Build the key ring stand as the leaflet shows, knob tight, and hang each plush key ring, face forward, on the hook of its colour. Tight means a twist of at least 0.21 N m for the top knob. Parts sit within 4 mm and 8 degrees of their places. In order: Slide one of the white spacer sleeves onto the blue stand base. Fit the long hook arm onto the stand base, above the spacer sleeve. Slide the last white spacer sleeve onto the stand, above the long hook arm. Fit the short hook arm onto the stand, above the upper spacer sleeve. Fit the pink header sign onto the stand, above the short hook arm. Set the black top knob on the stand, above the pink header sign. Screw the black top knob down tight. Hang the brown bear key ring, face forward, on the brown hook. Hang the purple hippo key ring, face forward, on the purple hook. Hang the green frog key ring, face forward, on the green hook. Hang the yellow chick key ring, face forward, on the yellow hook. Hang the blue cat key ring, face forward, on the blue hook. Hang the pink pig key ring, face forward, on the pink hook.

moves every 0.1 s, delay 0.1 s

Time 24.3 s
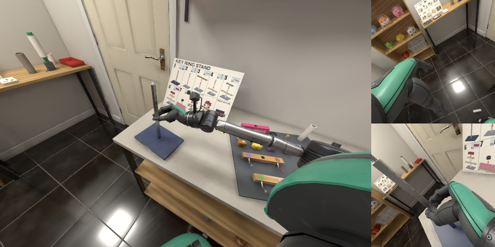C542 R475584351406531483484505599005t519536623i523554624m506557624r490542559l479541554e599568295 L377523219510598518587500451096t515512623i521394624m504394625r487393622l472396602e422525135 E474534

R503527503t498511497r499501498l500501498
R503521503i500498500m499494498
R503517503t497511496i500497499r500500498
R503511503m499494497r500500499
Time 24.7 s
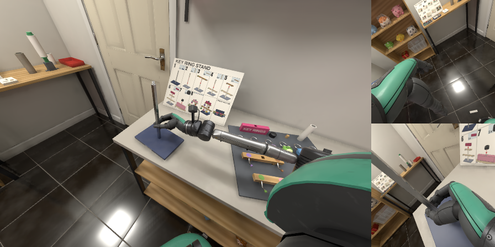C542 R474595351406531484484505599001t521538623i522552623m506555624r490543557l478542552e597573293 L377524219510598518587500451096t515512623i521394624m504394625r487393622l472396602e422525136 E474534

Ri500497499
hold
hold
Rt498505499i499499500m500497499
Rt500500501i499500500m500500501
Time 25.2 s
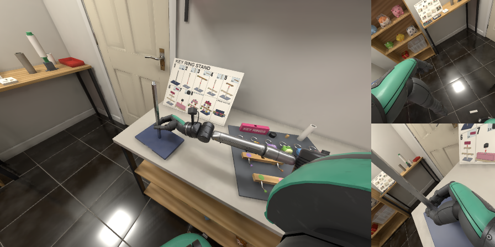C542 R474596351406531484484505599000t521538623i523551623m506555624r490543556l478542551e597573293 L377524219510598518587500451096t515512623i521394624m504394625r487393622l472396602e422525135 E474534

Rt500499500i500501500m500501500
Rt500499500i500502500m500502500
Rt499499499i501503500m500502499
Rt499498499i500503500m500503499
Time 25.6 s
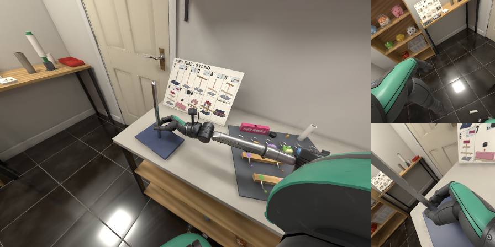C542 R475597351407532484485505599005t522535624i523553624m506557625r490543556l478542551e597573293 L377523219510598518587500451096t515512623i521394624m504394625r487393622l472396602e422525135 E474534

Rt497490500i501512501m500511500r500499502l501498502
Rt494481501i501518502m500516501r500498506l501498503
Rt494482500i501518501m500515501r500499505l500498506
Rt496491501r500499503l500499505
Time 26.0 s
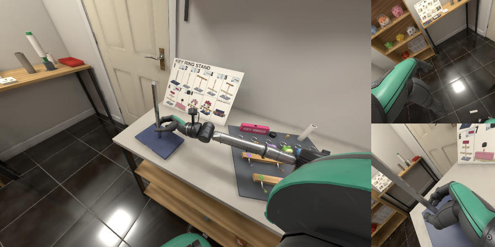C542 R475597351407532484485505599036t517519624i524570625m506572625r490541561l479540555e597573293 L377523219510598518587500451096t515512623i521394624m504394625r487393622l472396602e422525135 E474534

Ri500505500m500504500r500500502
Rr500500502
Rt500501500r500500502l501500502
Ri500501500r500500502
R506498501r500500502
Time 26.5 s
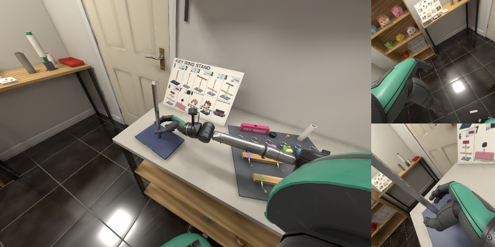C542 R475597351407532484485505599043t515518625i524575625m506575625r490541564l479539559e597573293 L377523219510598518587500451096t515512623i521394624m504394625r487393622l472396602e422525135 E474534

R516494503r500500502
R524492505498501500500
R528492506495503500500r500499501
R527495507490506500500
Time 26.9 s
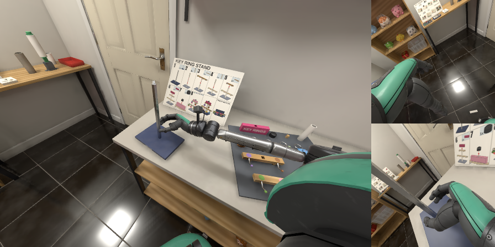C542 R483594353406531484486508599043t515518624i524576625m506575625r490541566l479539559e604564292 L377523219510598518587500451096t515512623i521394624m504394625r487393622l472396602e422525135 E474534

R523498508483510500500
R520500509479514500500
R520502510477515500500
R521502510477515500500
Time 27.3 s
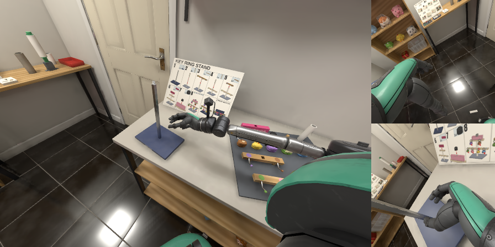C542 R492594356405529491500529596043t515518624i524576625m506575625r490540566l479539559e607561290 L377523219510598518587500451096t515512623i521394624m504394625r487393622l472396602e422525135 E474534

R521501510477515499500e505484502
R522501507477515499500
R523500504478516498500
R525499501478517497500
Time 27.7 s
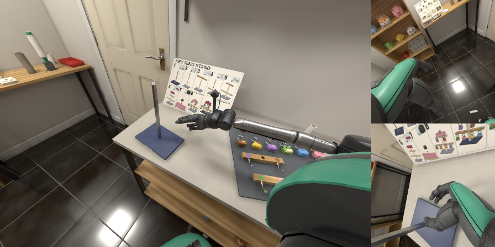C542 R502595361404529504522563574043t515518624i524576625m506575625r490540566l479539559e610552290 L377523219510598518587500451096t515512623i521394624m504394625r487393622l472396602e422525135 E474534

R527499498479518496500
R529498494480518495500
R530498491480518494500
R531497489481519493500
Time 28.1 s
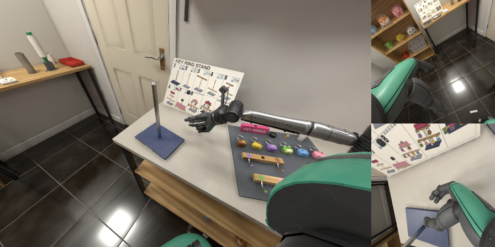C542 R513595361409537518541578547043t515518624i524576625m506575625r490540566l479539559e613544289 L377523219510598518587500451096t515512623i521394624m504394625r487393622l472396602e422525135 E474534

R532497486482519492500
R533496483482519491500
R534496481482519490500
R535496480483519490500
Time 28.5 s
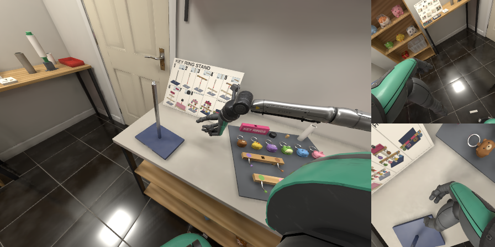C542 R529594354423556531560580505043t515518624i524576625m506576625r490540566l479539559e615528286 L377523219510598518587500451096t515512623i521394624m504394625r487393622l472396602e422525135 E474534

R536496478483519489500
R536496477484519488500
R535497476485519488500
R535498476485520488500
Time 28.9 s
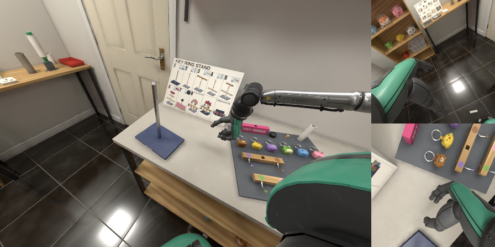C542 R545593345444575535568566468043t515518624i524576625m506576625r490540566l479539559e615516283 L377523219510598518587500451096t515512623i521394624m504394625r487393622l472396602e422525135 E474534

R534498476485521488500
R534500475486521488500
R533501475488521487500
R532501475489521487500
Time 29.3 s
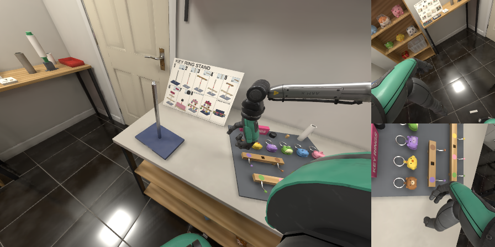C542 R561593334470590531563544435043t515518624i524576625m506576625r490540566l479539559e614509280 L377523219510598518587500451096t515512623i521394624m504394625r487393622l472396602e422525135 E474534

R532502475489522486500
R531503475489522486500
R530504475490522486500
R530505475492522485500
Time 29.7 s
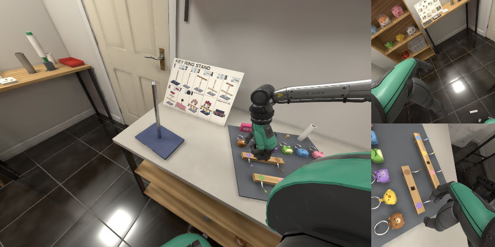C542 R576595323498598522544520412043t515518624i524576625m506576625r490540566l479539559e612504280 L377523219510598518587500451096t515512623i521394624m504394625r487393622l472396602e422525135 E474534

R530505474493522485500
R528505474493522485500
R527506475493522484500
R526507477494521485500
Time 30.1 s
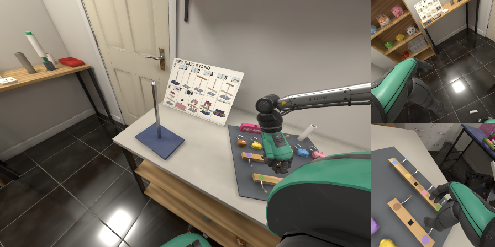C542 R590597311525597507515503401043t515518624i524576625m506576625r490540566l479539559e610501280 L377523219510598518587500451096t515512623i521394624m504394625r487393622l472396602e422525135 E474534

R523506479496518487500
R517505483497514489500
R512503488497510492500
R507502493498506496500
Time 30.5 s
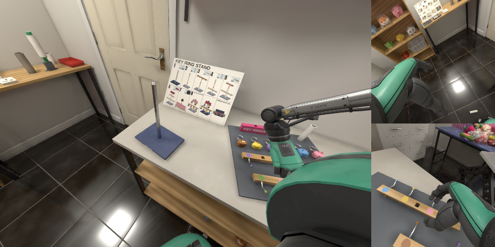C542 R599600302543590493490497401043t515518624i524576625m506576625r490540566l479539559e609500282 L377523219510598518587500451096t515512623i521394624m504394625r487393622l472396602e422525135 E474534

hold
R501500500
hold
hold
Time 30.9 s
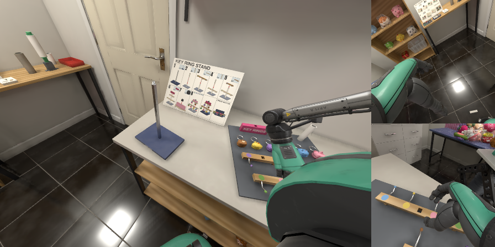C542 R601600301544589490486496401043t515518624i524576625m506576625r490540566l479539559e609500282 L377523219510598518587500451096t515512623i521394624m504394625r487393622l472396602e422525135 E474534

R502508500
R505517499
R507521498
R508520498501500501500
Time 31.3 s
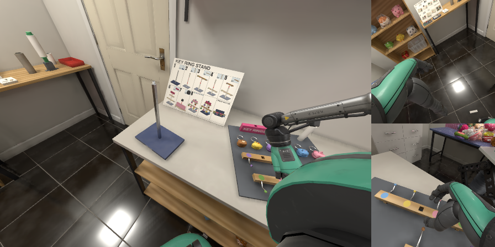C542 R603606301544589490486496401043t515518624i524576625m506576625r490540566l479539559e610504283 L377523219510598518587500451096t515512623i521394624m504394625r487393622l472396602e422525135 E474534

R507517498
R505512499
R503506499
hold
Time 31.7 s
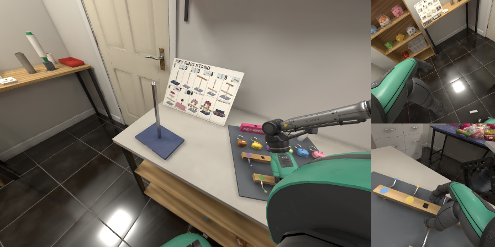C542 R605611300543590491486496401043t515518624i524576625m506576625r490540566l479539559e611507285 L377523219510598518587500451096t515512623i521394624m504394625r487393622l472396602e422525135 E474534

hold
hold
Rt500505500i500496500m500496500
hold
Rt500505500i500496500m500496500
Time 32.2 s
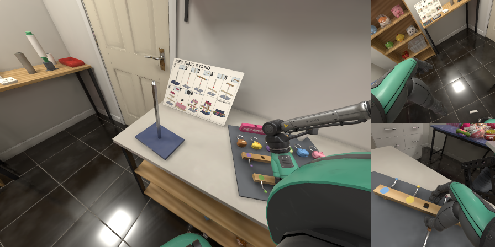C542 R605611300543590491486497401037t515521624i524573625m506573625r490540566l479539559e610507284 L377523219510598518587500451096t515512623i521394624m504394625r487393622l472396602e422525135 E474534

Rt500504500i500496500m500496500
Rt500504500i500496500m500496500
Rt500504500i500496500m500496500
Rt500505500i500496500m500496500
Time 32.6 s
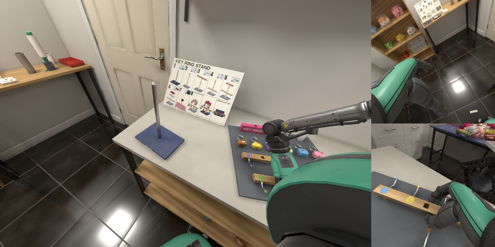C542 R605611300543590491486497401029t515525625i524569625m506569625r490540566l479539559e610507284 L377523219510598518587500451096t515512623i521394624m504394625r487393622l472396602e422525135 E474534

Rt500505500i500496500m500496500
Rt500505500i500496500m500496500
Rt500505499i499498500m500498500
Rt501517495i498493498m500493497r500501498l500500498
Rt502528489i498488496m499488494r500500497
R499494500t503530487i498486495m499486493l501500497
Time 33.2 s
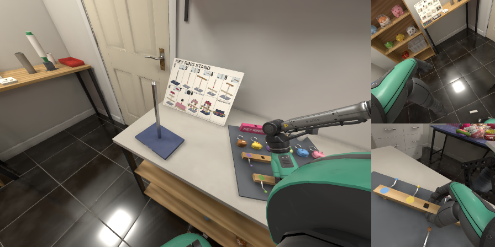C542 R605611300543590491486497401021t515530624i523566625m507565625r490540564l479539558e610507284 L377523219510598518587500451096t515512623i521394624m504394625r487393622l472396602e422525135 E474534

R499482500t503530488i498484495m499485494r500500497
R491473502503502500500r500500497l501501497
R477471504507505501500
R465469508509509501500r500500497l500500498
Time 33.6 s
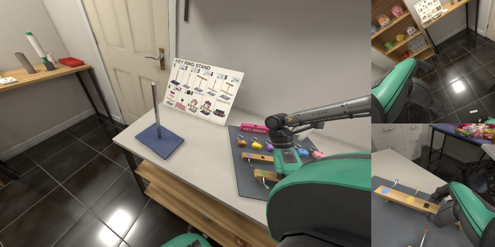C542 R600602301543590494483502401020t515530624i523565625m506565625r490540561l479540555e609499280 L377523219510598518587500451096t515512623i521394624m504394625r487393622l472396602e422525135 E474534

R459466513510514501500l500500498
R457464517510517501500
R458461519510519501500r500501497l500501498
R460463514510518502500
